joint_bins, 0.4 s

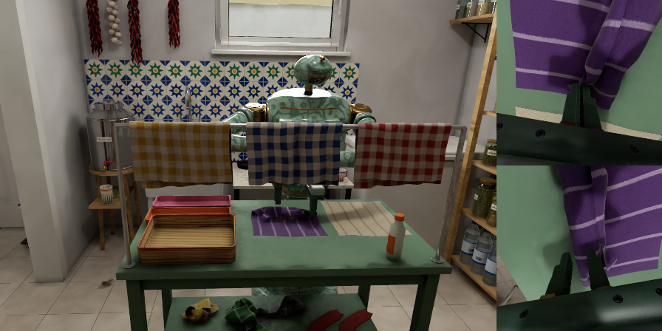R joints 87 44 -87 119 115 -109 21, 416 -167 73, 0 -1 -100, 100 0 0, 22. L joints 79 3 -81 81 108 -117 25, 469 -40 42, 0 1 -100, -100 0 0, 2. Torso joints 300. Base. Camera 1637 -348 596, -95 5 -30, 5 100 2

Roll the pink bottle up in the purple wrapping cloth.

127 127 128 128 126 129 128 50 128 128 128 128 128 128 128 8 128 128 128 128
